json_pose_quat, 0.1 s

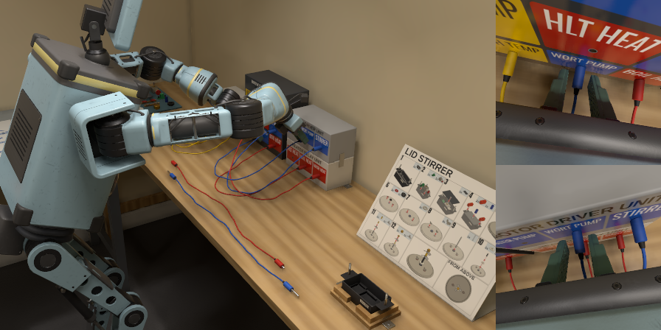R 714 -168 156, 60 2 -80, 1 -100 -2, 28. L 715 112 50, 60 -1 -80, 0 -100 1, 29. Base. Camera -340 -1568 970, 46 76 -47, 86 -51 0
{"right": {"position": [0.714, -0.168, 0.156], "rotation": [0.008, -0.948, 0.000, -0.319], "gripper": 0.028}, "left": {"position": [0.715, 0.112, 0.050], "rotation": [0.004, 0.948, 0.001, 0.318], "gripper": 0.029}, "base": [0.000, 0.000, 0.000]}

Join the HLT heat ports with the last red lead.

{"right": {"position": [0.714, -0.168, 0.157]}, "left": {"position": [0.710, 0.112, 0.057]}}
